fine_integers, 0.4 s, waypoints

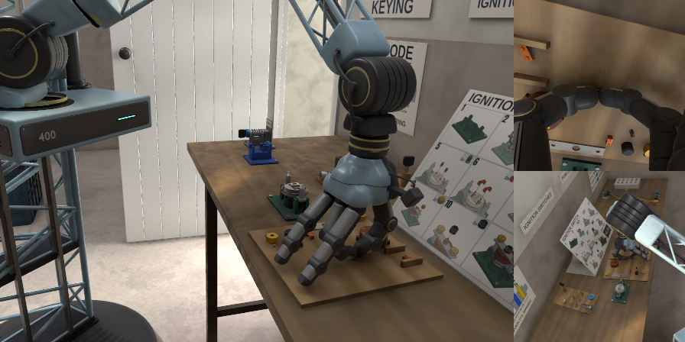R 744 70 19, -1 0 -100, -53 -85 0, 0, tips 0 -13 158, 30 120 161, 0 9 160, -30 123 158. Camera 887 -555 376, -44 83 -33, 88 48 3
74426,7002,1852,30161,-8698,-131,0,0,-1315,15820,3034,11965,16146,0,926,16008,-3034,12275,15813

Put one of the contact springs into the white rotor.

74431,7010,3024,30160,-8701,-130,0,0,-1082,15659,3034,11514,16493,0,566,15791,-3034,11127,16706
